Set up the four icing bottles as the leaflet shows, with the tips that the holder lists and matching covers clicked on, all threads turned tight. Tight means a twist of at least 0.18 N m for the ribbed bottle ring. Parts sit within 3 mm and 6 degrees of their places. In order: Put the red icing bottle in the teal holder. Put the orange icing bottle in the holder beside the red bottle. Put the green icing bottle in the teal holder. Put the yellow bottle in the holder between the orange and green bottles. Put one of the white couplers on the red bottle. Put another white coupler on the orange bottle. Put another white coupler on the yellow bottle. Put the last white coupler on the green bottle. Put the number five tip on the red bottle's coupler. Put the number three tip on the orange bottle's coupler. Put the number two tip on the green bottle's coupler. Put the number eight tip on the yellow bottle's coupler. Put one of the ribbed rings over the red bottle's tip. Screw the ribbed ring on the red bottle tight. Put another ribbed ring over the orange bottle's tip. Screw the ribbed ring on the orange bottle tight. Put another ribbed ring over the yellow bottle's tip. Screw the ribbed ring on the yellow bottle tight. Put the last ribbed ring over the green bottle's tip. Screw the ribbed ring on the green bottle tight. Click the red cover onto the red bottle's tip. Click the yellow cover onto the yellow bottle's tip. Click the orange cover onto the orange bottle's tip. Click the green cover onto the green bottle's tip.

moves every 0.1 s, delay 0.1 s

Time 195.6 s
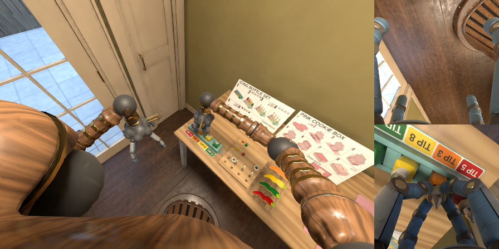C556 R529710381500600500463500593027t500477679i522499678m502524679r475501679e601636305 L445670333500600499596500472195t500610679i610500679m500390679r390500679e365638280

R501500500500551500500e486514493
R501500500501550499500
R501500499501550499500i489502494m497485493
R501500499500550500500e486513492
R502500499500550500500
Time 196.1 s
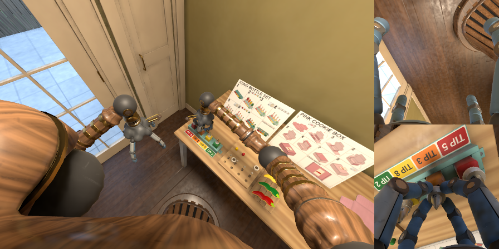C556 R529710381500600500557500582027t500477679i522499678m501524679r475501679e594645299 L445670333500600499596500472195t500610679i610500679m500390679r390500679e365638280

R502500499501551499500e485512493
R501500499501551499500
R501500499501550499500e485510494
R501500499500549499500
R501500499500535500500
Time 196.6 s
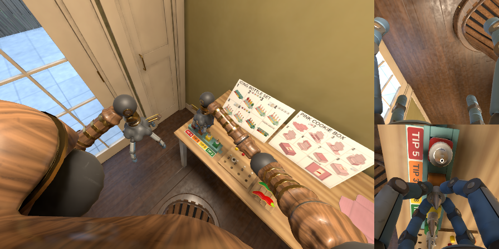C556 R529710381500600500600500499027t500478679i522500678m501525679r474500679e586652294 L445670333500600499596500472195t500610679i610500679m500390679r390500679e365638280

R501500498501514500500i490502495m498484492
hold
hold
Ri491502496m499485493r512499494
Rt500504498i496501498m499493497r506499498
R501500499500500499500t500499500i501500500m500501500r499500500
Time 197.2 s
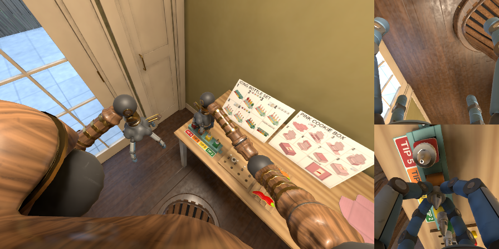C556 R529710381500600500597500477027t500478679i522500678m501525679r474500679e583654292 L445670333500600499596500472195t500610679i610500679m500390679r390500679e365638280

Rt500499500
R501500499500500500500t500498500i502500500m500502500r498500500
R501500499500496500500t500498500i502500500m500502500r498500500
R500500499500478500500t500496500i504500500m500504500r496500500e507493506
R500499499500458500500
